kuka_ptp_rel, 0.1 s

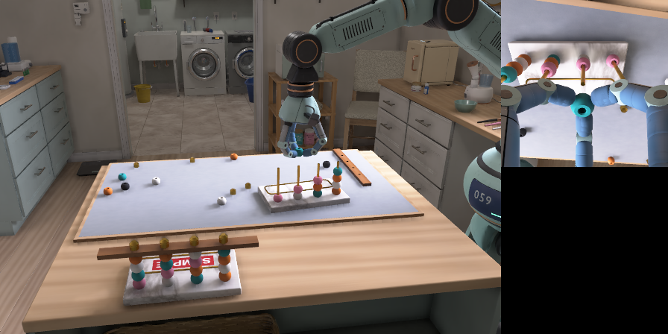R joints 14 46 60 1 70 27, 624 -157 141, 0 -1 -100, 75 -66 1, 19, tips 0 -19 132, 15 8 132, -15 8 132. Torso joints 317. Base. Camera 1140 684 516, -39 -84 -38, -91 43 -1

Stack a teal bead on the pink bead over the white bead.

PTP_REL {A1 -0.01, A2 0.00, A3 0.50, A4 0.16, A5 -0.69, A6 0.21}
GRIP(4.0)
